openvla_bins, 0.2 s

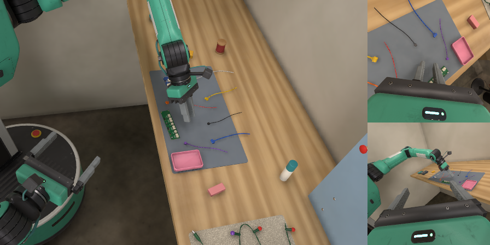R -258 64 768, 41 -65 64, 87 48 -8, 110. L 18 -22 1066, 21 85 48, -49 52 -70, 22. Camera 870, 10 -60 -79

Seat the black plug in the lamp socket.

128 128 128 128 128 128 255 136 129 130 138 104 118 51
